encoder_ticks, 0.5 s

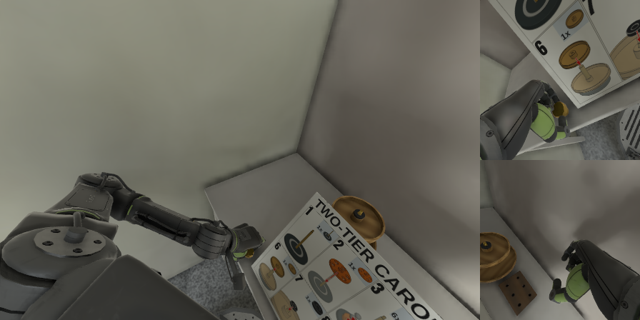R joints 105 90 -92 125 -103 67 -128, 420 -351 303, 5 20 -98, 98 -18 1, 26, tips 16 19 106, 17 75 108, 6 44 74, -10 40 66, -22 39 59. L joints 37 55 -88 132 6 -60 62, 300 120 12, 0 0 -100, -86 50 0, 17, tips 17 -24 106, 17 -67 107, 7 -44 72, -10 -40 64, -21 -39 58. Torso joints 465. Base. Camera 93 38 641, 63 34 -70, 48 -88 0
3245,3071,1005,3469,877,2815,592,26,16,19,106,17,75,108,6,44,74,-10,40,66,-22,39,59,2464,2674,1052,3555,2121,1365,2755,17,17,-24,106,17,-67,107,7,-44,72,-10,-40,64,-21,-39,58,465,0,0,2048

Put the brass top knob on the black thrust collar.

3245,3071,1005,3469,877,2815,592,26,16,18,107,16,76,108,6,44,74,-10,41,66,-22,39,59,2515,2678,1082,3611,2203,1307,2732,2,17,-33,103,19,-57,104,7,-44,66,-10,-40,59,-20,-39,54,465,0,0,2048
